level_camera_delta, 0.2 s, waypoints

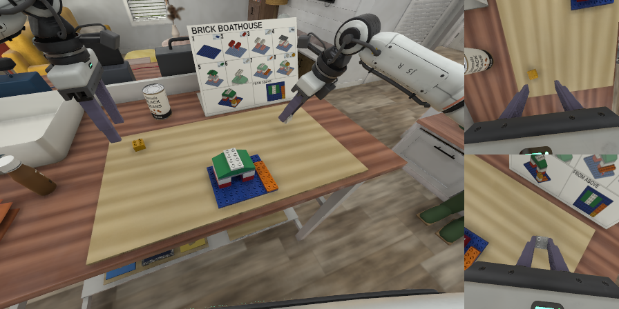R 180 334 473, -25 93 28, 73 -1 68, 30. L -304 287 349, 0 100 0, 32 0 -95, 69. Base. Camera 404, 0 75 66, 100 0 0

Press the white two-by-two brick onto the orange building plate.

R488489468499482500490 L500500500 B500500500
